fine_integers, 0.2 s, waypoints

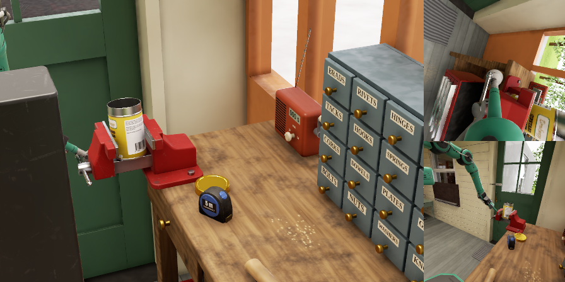R 610 -260 891, 29 -66 -69, 38 -58 72, 40. Camera -845 -48 1706, 83 -30 -47, -35 -94 -2
60964,-26012,89078,22596,6067,1476,4000

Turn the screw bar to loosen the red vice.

60959,-26025,86078,22597,6063,1477,4000
